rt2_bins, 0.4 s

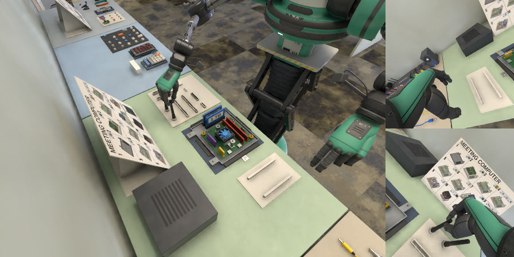R 518 -229 115, 7 0 -100, 99 9 7, 0, tips 15 38 124, 16 58 125, 6 44 69, -9 40 61, -21 40 55. L 413 329 212, 0 -1 -100, -100 1 0, 68, tips 15 -5 125, 23 -88 126, 6 -89 126, -10 -40 66, -21 -39 59. Base. Camera 846 295 703, -39 -47 -79, -72 69 -5

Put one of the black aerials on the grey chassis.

0 128 128 141 128 128 128 255 128 128 128 128 128 128 128 128 125 128 128 126 128 128 126 128 128 128 128 128 128 74 128 128 128 128 128 128 128 128 128 128 128 128 128 128 128 128 128 128
